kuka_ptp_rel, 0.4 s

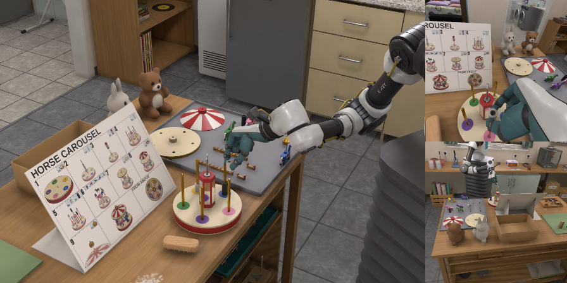R joints -17 32 127 -12 -89 112, 364 -424 1001, 50 2 -87, 3 -100 -1, 6, tips 16 31 124, 16 59 126, 7 45 63, -10 43 56, -22 42 50. Torso joints 455. Base. Camera 1010 642 1860, -41 -74 -54, -87 49 0

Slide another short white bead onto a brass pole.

PTP_REL {A1 -0.27, A2 -1.34, A3 -1.49, A4 -1.15, A5 1.82, A6 -0.29}
GRIP(0.0)
